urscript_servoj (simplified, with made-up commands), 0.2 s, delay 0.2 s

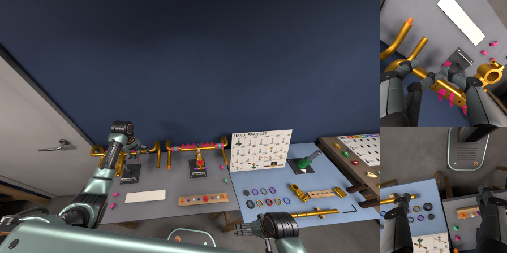R joints -40 14 128 12 -88 -85, 203 -270 944, -2 2 -100, -6 100 2, 126, tips 0 -75 146, 12 74 147, -12 74 147. L joints 14 21 93 22 -110 -39, 472 353 1029, -5 -2 -100, -76 66 3, 15, tips 0 4 144, 12 -52 147, -12 -4 143. Torso joints 932. Base. Head 6 47. Camera 131 9 1693, 68 7 -73, 11 -99 0
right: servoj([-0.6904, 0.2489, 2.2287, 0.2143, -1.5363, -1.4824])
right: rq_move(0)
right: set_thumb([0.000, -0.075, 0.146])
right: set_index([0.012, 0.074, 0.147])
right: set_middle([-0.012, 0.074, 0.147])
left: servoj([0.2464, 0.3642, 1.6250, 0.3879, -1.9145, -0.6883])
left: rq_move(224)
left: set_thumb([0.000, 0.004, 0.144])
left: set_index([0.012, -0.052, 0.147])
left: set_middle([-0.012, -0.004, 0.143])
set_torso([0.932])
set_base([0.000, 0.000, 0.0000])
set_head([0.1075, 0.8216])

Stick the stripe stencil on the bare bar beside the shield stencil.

right: servoj([-0.6939, 0.2496, 2.2308, 0.2142, -1.5342, -1.4816])
left: servoj([0.4372, 0.3560, 1.3845, 0.3373, -1.8595, -0.7799])
left: rq_move(254)
left: set_thumb([0.000, 0.002, 0.143])
left: set_index([0.012, -0.053, 0.147])
left: set_middle([-0.012, 0.002, 0.140])
